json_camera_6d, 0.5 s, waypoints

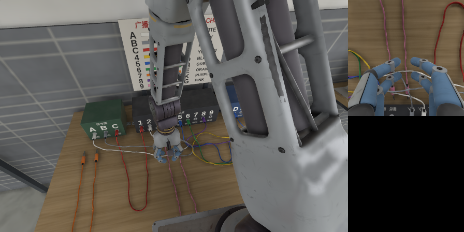R -23 157 632, 2 75 66, -98 16 -15, 20, tips 18 -18 146, 18 18 147, -18 19 146, -18 -18 146. Base. Head -10 47. Camera 637, 0 -69 -73
{"arm": {"position": [-0.023, 0.157, 0.632], "rotation": [0.212, 0.644, -0.735, -0.977, 0.155, -0.146], "gripper": 0.020, "thumb": [0.018, -0.018, 0.146], "index": [0.018, 0.018, 0.147], "middle": [-0.018, 0.019, 0.146], "ring": [-0.018, -0.018, 0.146]}, "base": [0.000, 0.000, 0.000], "head": [-0.171, 0.816]}

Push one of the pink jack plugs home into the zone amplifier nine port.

{"arm": {"position": [-0.023, 0.167, 0.645], "rotation": [0.195, 0.646, -0.738, -0.981, 0.141, -0.136], "gripper": 0.007, "thumb": [0.018, -0.010, 0.144], "index": [0.018, 0.004, 0.142], "middle": [-0.018, 0.006, 0.142], "ring": [-0.018, -0.006, 0.142]}, "base": [0.000, 0.000, 0.000], "head": [-0.171, 0.817]}
